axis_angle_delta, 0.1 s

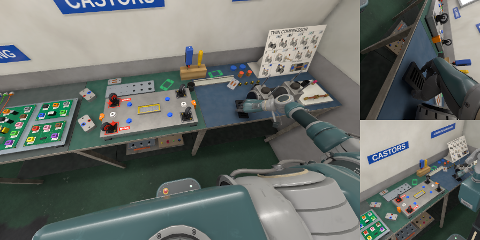R 490 -485 16, 47 -10 -88, 21 98 0, 36, tips 15 11 124, 15 80 125, 6 44 68, -10 40 61, -21 40 55. Base. Head -10 60. Camera 136 -18 658, 48 -8 -87, -17 -98 0

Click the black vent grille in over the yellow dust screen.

position: 0.0 0.1 0.2; gripper: 2.1; thumb: 0.1 1.3 -0.1; index: 0.1 -1.2 -0.1; middle: 0.0 0.0 -0.3; ring: 0.0 0.1 -0.3; little: 0.0 0.0 -0.2
base: 0.0 0.0 0.0
head: 0.1 -0.1
